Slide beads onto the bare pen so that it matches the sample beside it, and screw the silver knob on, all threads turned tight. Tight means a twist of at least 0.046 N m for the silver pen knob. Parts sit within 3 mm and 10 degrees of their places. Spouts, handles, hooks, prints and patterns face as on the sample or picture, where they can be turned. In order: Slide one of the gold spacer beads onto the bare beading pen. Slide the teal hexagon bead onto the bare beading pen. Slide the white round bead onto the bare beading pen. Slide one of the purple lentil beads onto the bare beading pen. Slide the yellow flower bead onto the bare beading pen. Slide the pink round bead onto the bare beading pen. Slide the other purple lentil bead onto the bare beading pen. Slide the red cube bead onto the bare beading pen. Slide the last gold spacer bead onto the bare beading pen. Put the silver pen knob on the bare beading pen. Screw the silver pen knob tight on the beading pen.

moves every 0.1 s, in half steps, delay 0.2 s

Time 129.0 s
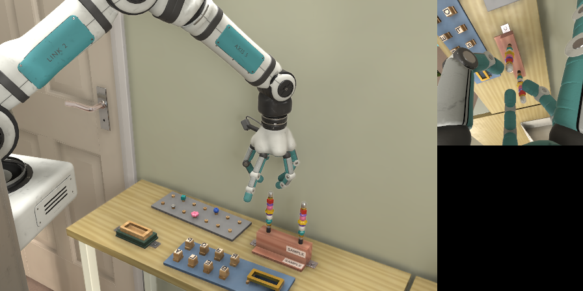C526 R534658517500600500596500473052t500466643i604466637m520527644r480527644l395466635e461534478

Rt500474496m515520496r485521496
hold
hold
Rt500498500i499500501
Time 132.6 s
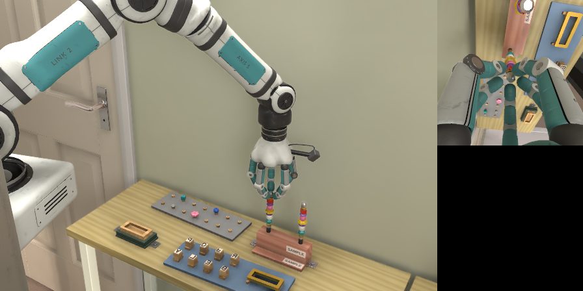C526 R534665517500600500403500474024t500478646i518494645m511515645r489515645l482494645e464538479

hold
R497498498500502500500t500501501i500500501m500500501r500500501l500500501
Rt500504500i496501500m498497500r502497500l504501500
R498496499500502500500t500505500m497496500
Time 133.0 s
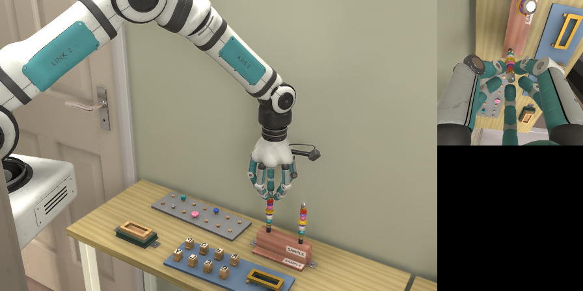C526 R535665517500600500404500473027t500478646i520493646m512517646r488517646l479493646e464538479

R498496499501504498500t500505500i496501500m497496500r502496500l504501500
R498498499501504498500t500505500i496501500m497496500r502496500l504501500
R497498498500506500500t500505500i496501500m497496500r502497500l504501500
R498498499500512500500t500505500i496502500m497496500r503496500l504502500
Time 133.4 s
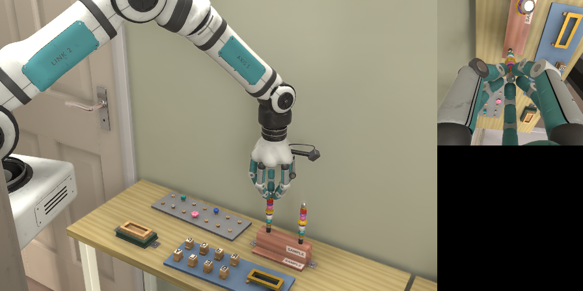C526 R535665517501600500403501476017t500483647i516495646m510513647r490513646l484495646e464538479

R498498499500524500500t500505500i495502500m497496500r503496500l505502500
R497498498500556500500t500500499i495502500m500499500r501500500l505502500
R496498499500588500500t500502499i498500499m498498499r501499499l501500499
R496500499500604500500t500505497i495502496m495494496r504494496l505502496
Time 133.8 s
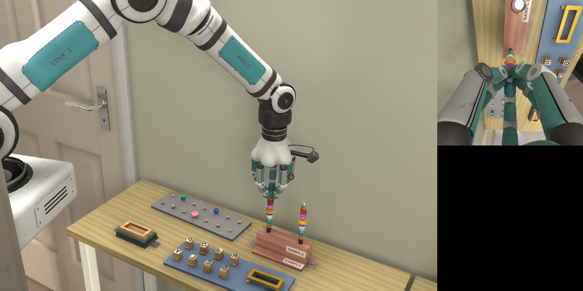C526 R535665517500600500400500491010t500487647i512496647m508510648r492511647l487496647e464538479

R498500499500608500500t500507497i493502495m494492494r505492495l507502495
R498498499500608500500m494493495
R498498499501606498500
R497498498501606498500
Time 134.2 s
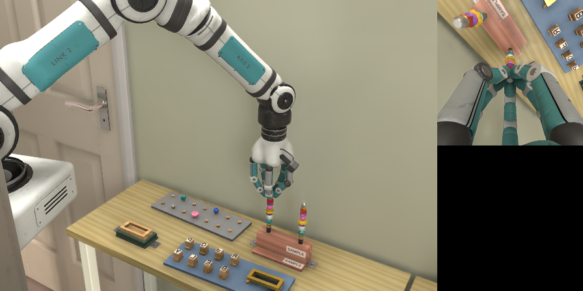C526 R534665517500600500422500563009t500488647i511496646m507510647r492510647l488496646e464538479

R496498499500608500500
R497498501502608501500
R498498499502606501500
R499498497500606500500
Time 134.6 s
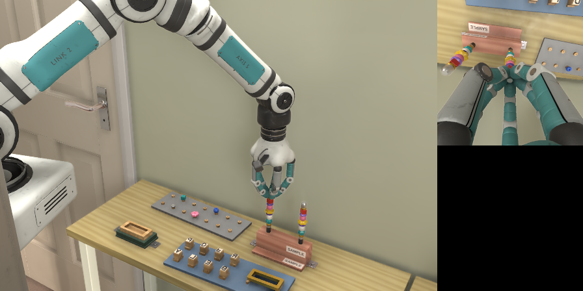C526 R534665517500600500491500600009t500488647i511496646m507510647r492510647l488496646e464538479

R498498499500608500500
R497498501500608500500
R497498498500606500500
R497498498501606498500
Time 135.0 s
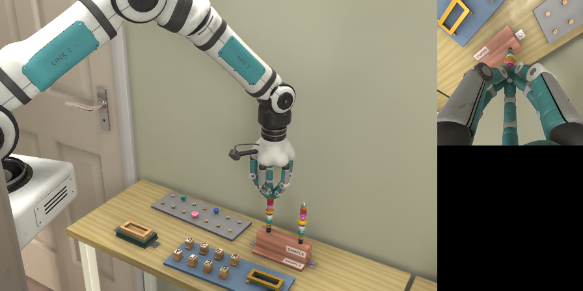C526 R534665517500600500565500576009t500488647i511496646m507510647r492510647l488496646e464538479

R498498499501606498500
R498498499500608500500
R498498499500608500500
R497498498500606500500
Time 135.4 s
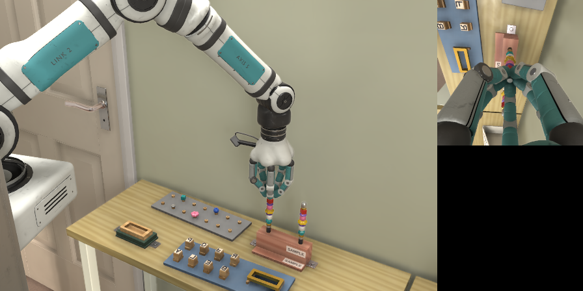C526 R534665517500600500600500507009t500488647i511496646m507510647r492510647l488496646e464538479

R497498498501606498500i494503496r504493496
R498498499501608498500
R498498499500608500500
R498498499502606501500
